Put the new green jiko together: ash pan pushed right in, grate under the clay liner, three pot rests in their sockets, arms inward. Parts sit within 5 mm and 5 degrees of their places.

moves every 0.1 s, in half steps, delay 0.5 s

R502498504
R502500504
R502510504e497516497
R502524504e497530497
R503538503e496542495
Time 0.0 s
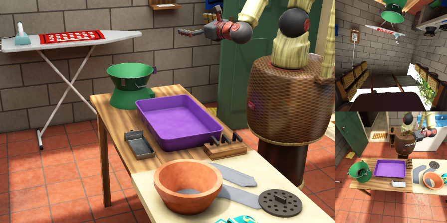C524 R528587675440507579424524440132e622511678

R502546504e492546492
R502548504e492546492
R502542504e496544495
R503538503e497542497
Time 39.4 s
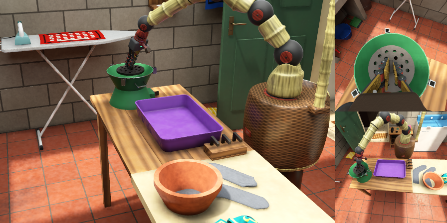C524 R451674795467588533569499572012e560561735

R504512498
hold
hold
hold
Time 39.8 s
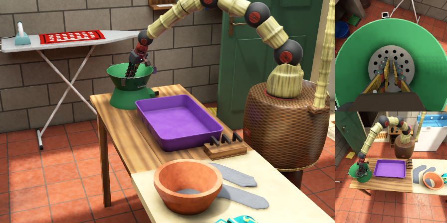C524 R451689795466588533569499572012e556568737

R504504498
hold
hold
hold
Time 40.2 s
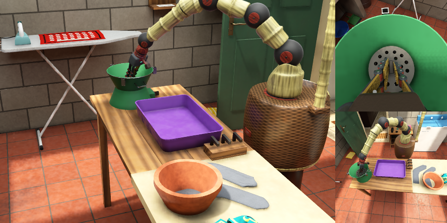C524 R451690795466588533569500573022e555570737

hold
hold
hold
hold
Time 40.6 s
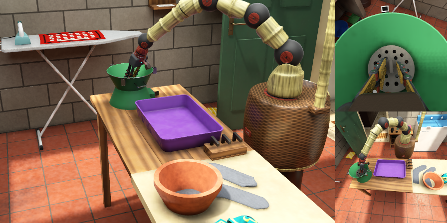C524 R451691795466588533569499573032e555570737

R505476496
R508450492
R511416489
R516398487
R518388481
R519394472497500499510
R521420443496496500500
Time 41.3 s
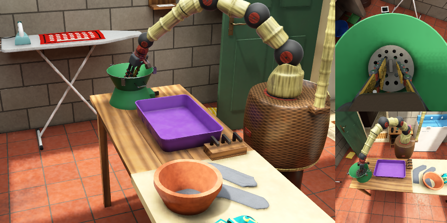C524 R452687795466588533569499573032e556567736

R526454413494490502500
R528482392493486505500
R523492386493484509500
R523500386494484511500
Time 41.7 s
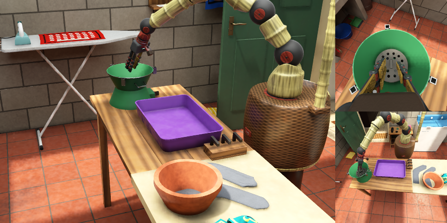C524 R455666791466588532568500573032e564554732

R523502386494484511500
R525506385493484509500
R525508385493484509500
R525508385493484509500
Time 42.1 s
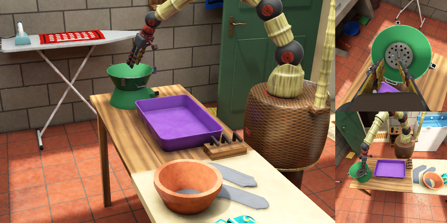C524 R460660770459588526561505579042e573543723

R525508391495484509500
R518506420497488508500
R511504450496492506500
R505502465496494506500
